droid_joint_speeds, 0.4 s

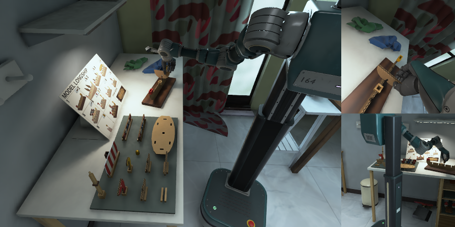R joints -50 15 89 82 16 -86 84, -264 -642 137, 3 -4 -100, -97 -23 -2, 0, tips 18 43 123, 22 59 124, 4 57 122, -12 67 122, -28 69 109. Torso joints 795. Base. Camera 653 -196 695, -68 -30 -67, -41 91 1

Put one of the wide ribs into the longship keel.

[0.01, 0.00, -0.02, -0.08, -0.01, 0.12, -0.03, 0.99, 0.000, 0.000, 0.000, 0.000, 0.000, 0.000, 0.000, 0.000, 0.000, 0.000, 0.000, 0.000, 0.000, 0.000, 0.000, 0.000, 0.000, 0.000, 0.000]
